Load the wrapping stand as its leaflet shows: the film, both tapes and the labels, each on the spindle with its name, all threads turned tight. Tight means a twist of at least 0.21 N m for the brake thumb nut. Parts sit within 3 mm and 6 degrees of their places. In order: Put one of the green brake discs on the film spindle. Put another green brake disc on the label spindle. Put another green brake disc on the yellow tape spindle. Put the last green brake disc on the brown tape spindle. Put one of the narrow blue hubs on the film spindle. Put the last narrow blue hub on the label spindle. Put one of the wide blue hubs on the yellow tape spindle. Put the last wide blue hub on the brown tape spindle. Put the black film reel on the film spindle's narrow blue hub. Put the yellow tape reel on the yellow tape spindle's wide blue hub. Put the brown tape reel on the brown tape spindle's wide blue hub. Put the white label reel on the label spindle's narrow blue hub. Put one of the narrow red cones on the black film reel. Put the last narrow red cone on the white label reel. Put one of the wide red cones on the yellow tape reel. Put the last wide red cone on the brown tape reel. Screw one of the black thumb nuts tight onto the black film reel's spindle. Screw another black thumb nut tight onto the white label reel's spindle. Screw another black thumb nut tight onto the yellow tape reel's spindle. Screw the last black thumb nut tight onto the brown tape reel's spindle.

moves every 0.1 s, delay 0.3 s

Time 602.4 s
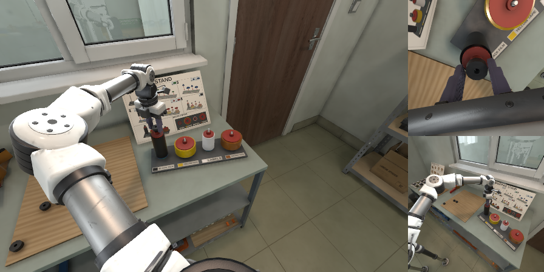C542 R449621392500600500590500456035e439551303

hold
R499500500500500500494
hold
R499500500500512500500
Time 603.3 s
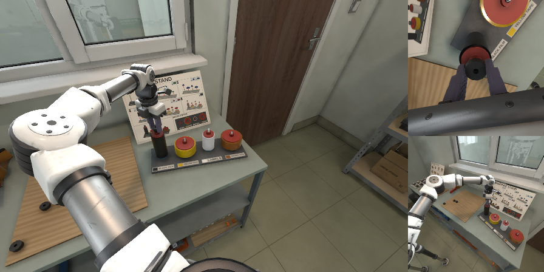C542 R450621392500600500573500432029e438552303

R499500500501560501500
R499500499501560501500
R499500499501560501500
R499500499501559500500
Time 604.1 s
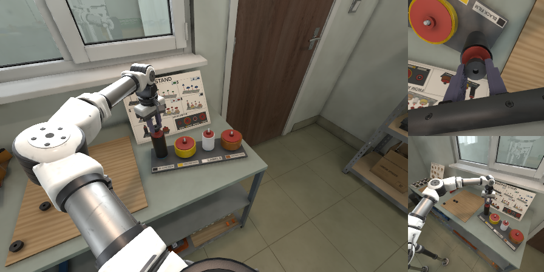C542 R450621392500600500427500432029e436559303

R498500498500559501500
R498500498500559501500
R498500498500559501500
R497500498501560501500
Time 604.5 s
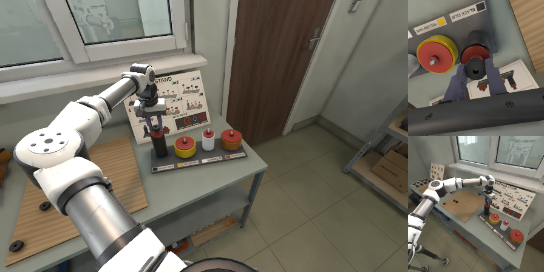C542 R450621393500600500400500508029e435561303

R497500498501560502500
R497501498501559502500
R497501498501559502500
R497501499501559502500
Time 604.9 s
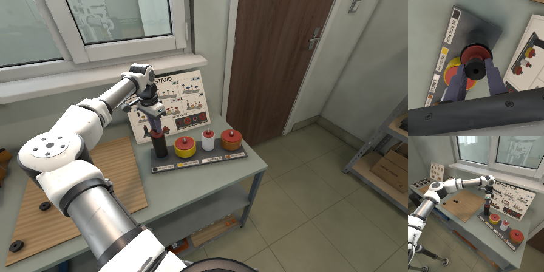C542 R450621392501600500438501578029e435564303

R497501499501560501500
R497501499501560501500
R497501499501559501500
R497501499501559501500
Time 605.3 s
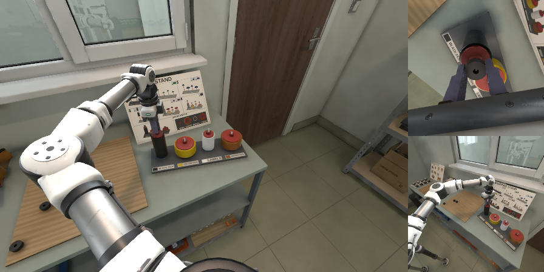C542 R450622392500600500515500599029e434566304

R497501499501559501500
R497501500501560501500
R497501500501547501500
R497500500501525501500
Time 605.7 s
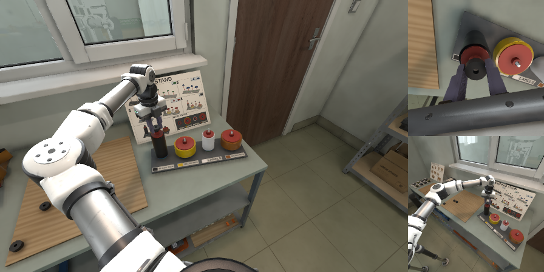C542 R450622392501600499583500556029e434567304

hold
hold
hold
R497500500501500501512
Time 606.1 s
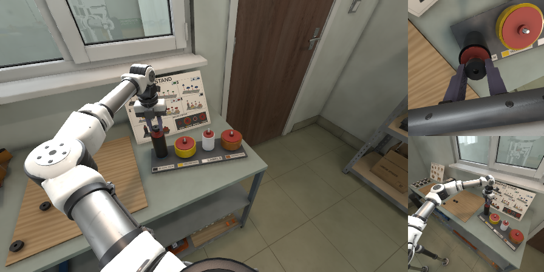C542 R450622392500600499600500507029e434568304

hold
hold
hold
hold
hold
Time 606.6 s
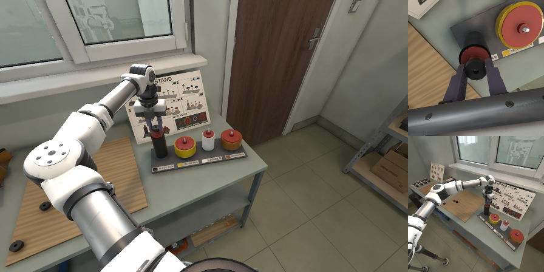C542 R450622392500600500600500506034e434568303

R501500500500487500500
R500500500500465499500
R500500500500448499500
R500500500499442499500
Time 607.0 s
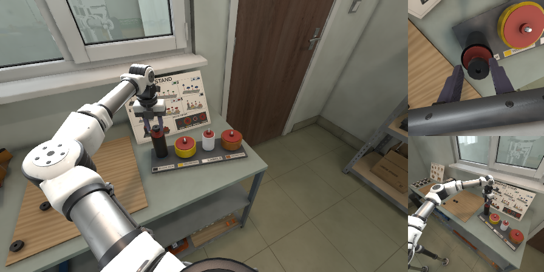C542 R449622392500600500600500507041e434568303

R501500500499441499500
R501500500499440499500
R500500500500440500500
R500500500500441500500
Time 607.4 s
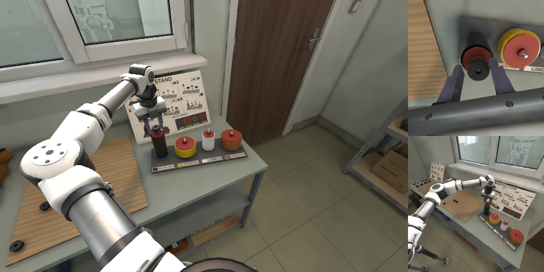C542 R450622392500600500572500569041e434566303

R500500500500441499500
R500500500499440499500
R500500500499440499500
R500500500499441499500
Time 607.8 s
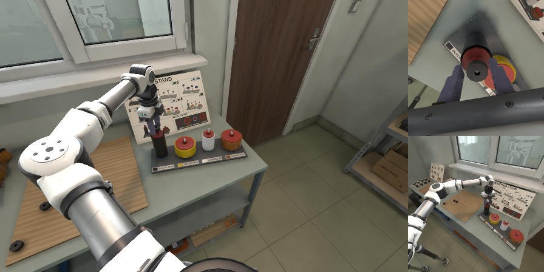C542 R450622392499600500498500600041e434564303

R500500500500441499500
R500500500500440500500
R500500500500440500500
R500500500499441499500
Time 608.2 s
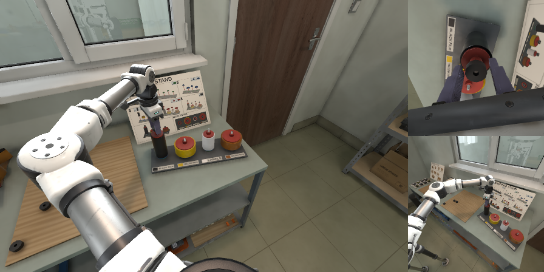C542 R449622392500600500425500567041e435563303

R500500500499441499500
R500500500500440499500
R500500500500440500500
R500500500499441500500
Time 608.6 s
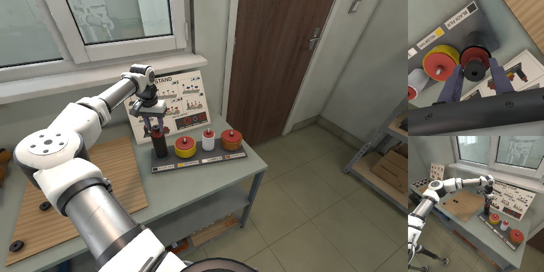C542 R449622392500600500400500491041e435560303

R501500500499441499500
R501500501500441499500
R500500500500440499500
R500499500499440500500
